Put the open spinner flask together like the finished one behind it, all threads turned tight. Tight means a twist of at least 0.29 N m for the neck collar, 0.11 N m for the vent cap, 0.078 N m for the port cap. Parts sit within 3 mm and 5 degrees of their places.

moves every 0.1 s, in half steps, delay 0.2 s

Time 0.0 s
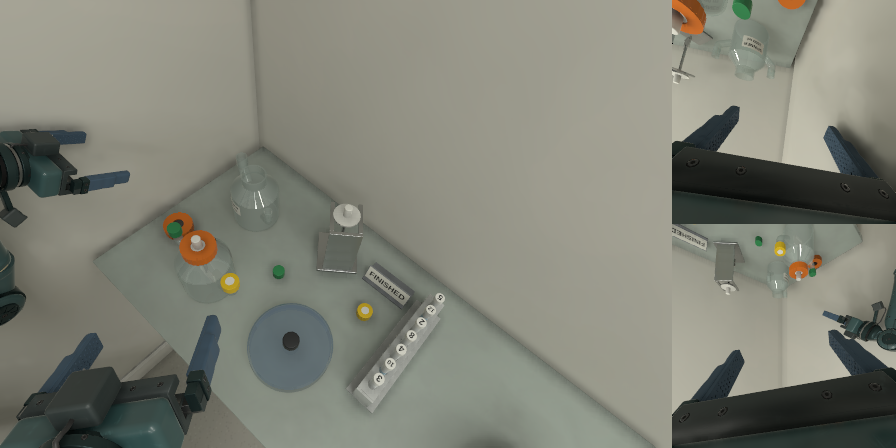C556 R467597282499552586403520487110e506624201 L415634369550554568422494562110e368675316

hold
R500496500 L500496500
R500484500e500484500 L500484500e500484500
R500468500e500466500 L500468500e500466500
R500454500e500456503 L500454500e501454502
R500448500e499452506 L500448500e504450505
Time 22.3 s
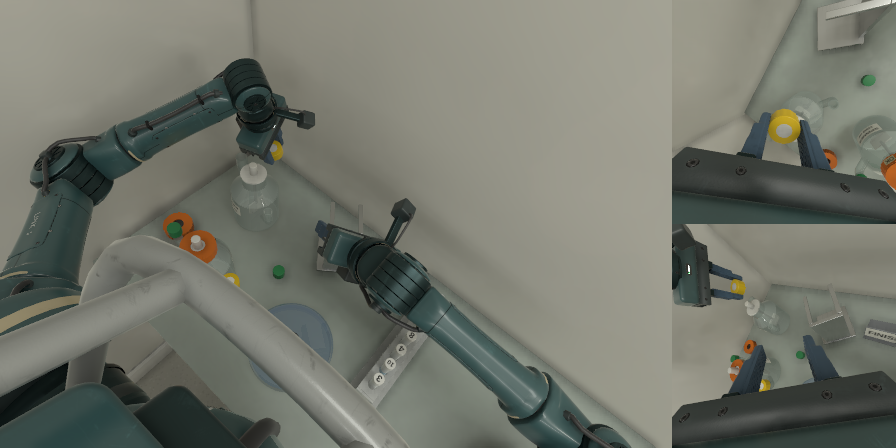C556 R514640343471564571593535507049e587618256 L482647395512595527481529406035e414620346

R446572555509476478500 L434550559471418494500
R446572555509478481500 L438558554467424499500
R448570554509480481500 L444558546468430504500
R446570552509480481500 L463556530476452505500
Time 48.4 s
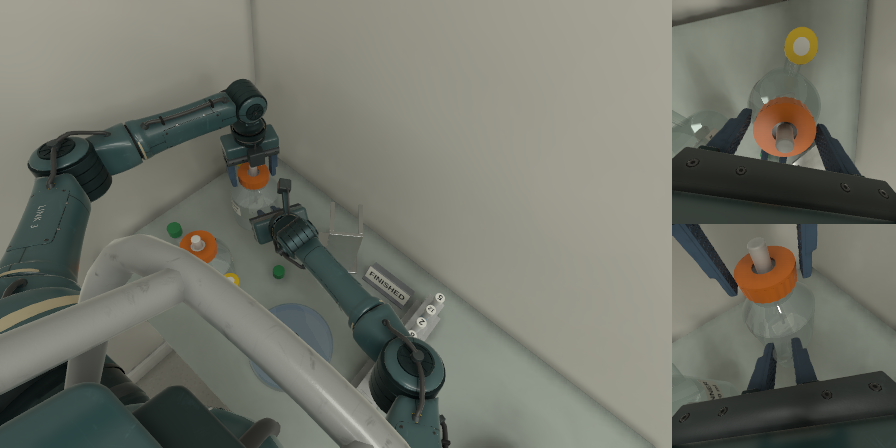C556 R482681378465564568589500545021e541628279 L474672394500600500579500561081e416618347

L500500500499394498500e501500502
L500500500497394500500
L500500500498394501500
L502500499500392500500
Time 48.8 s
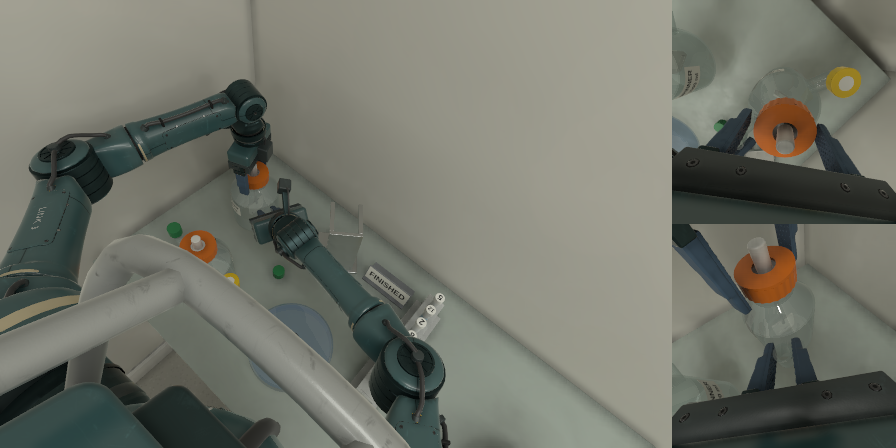C556 R482681378465564568589500545021e541628279 L474672395500600500512500599081e416619347

L500500500500392500500
L498500501500394500500
L500500500499394498500e501500502
L502500499499394498500
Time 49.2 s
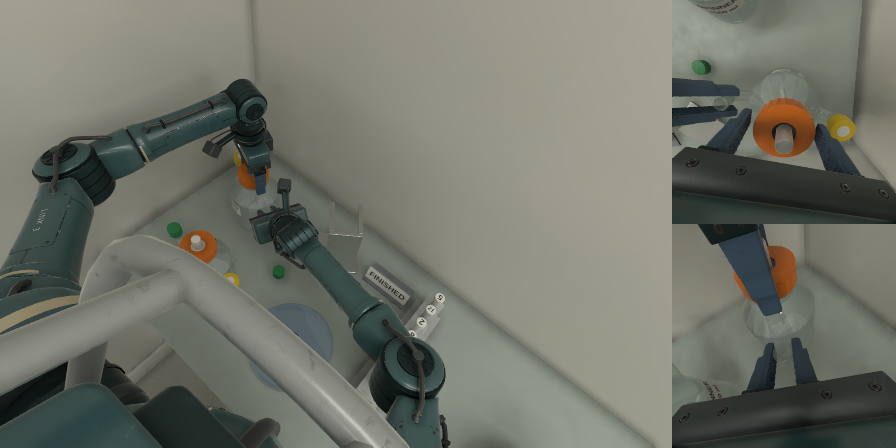C556 R482681378465564568589500545021e541628279 L474672395500600500437500578081e417621347

L500498500500394500500
L500500500500394500500
L500500500499394498500
L500500500499396498500
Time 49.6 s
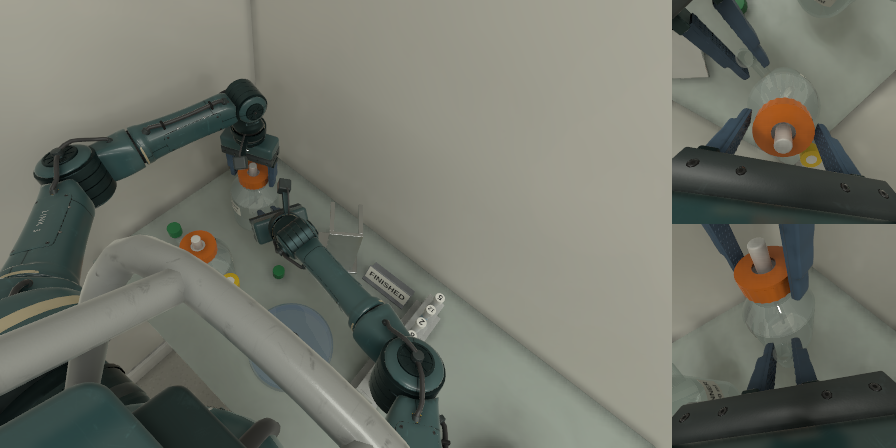C556 R482681378465564568589500545021e541628279 L474672395500600500400500509081e417622346

L500500500500412500500e500500500
L500500500500434500500
L500498500500464500500
hold
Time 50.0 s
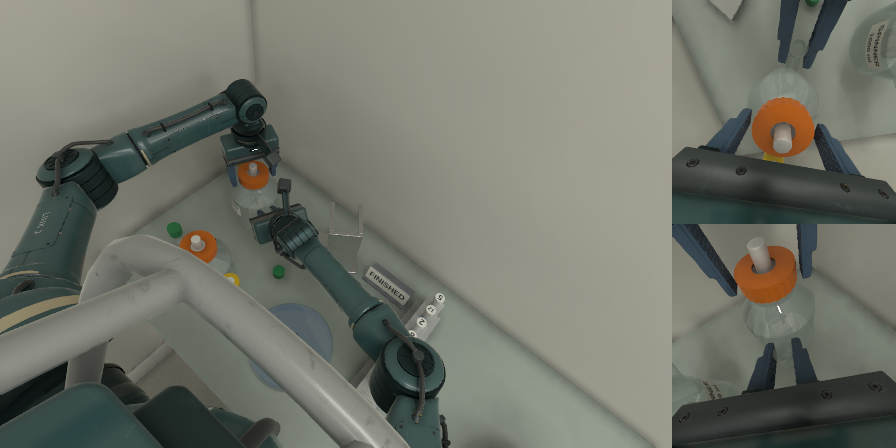C556 R482681378465564568589500545021e541628279 L474672395500600500415500447081e417622346

L500500500
L500500500500502500460
L500500500500500500460
L500500500500500500460
